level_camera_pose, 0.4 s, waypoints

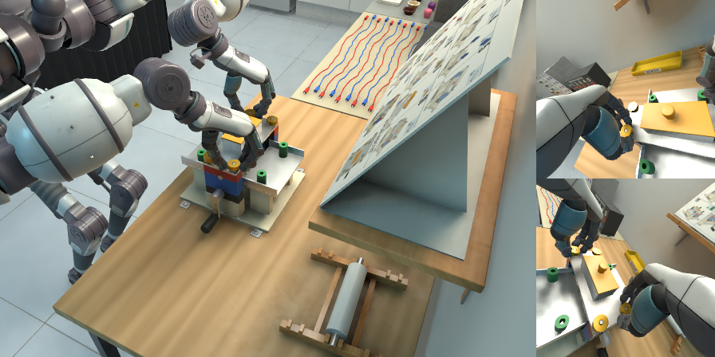R -73 633 728, 1 100 0, 98 -1 21, 24, tips 22 39 152, 33 84 155, 9 82 154. L -41 632 925, 0 100 1, -99 0 -16, 23, tips 21 -37 152, 34 -81 154, 8 -80 153. Base. Camera 1607, 1 68 73, 100 -1 0
R482658432501600500598499521024t500500500i500500500m500500500 L490658481500600501401500484023t500500500i500500500m500500500 B500500500

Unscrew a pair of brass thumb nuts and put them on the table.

R482658433501600500586499448024t500499500i500499500m500500499 L490658482499600500415499553021t500500501i500501500
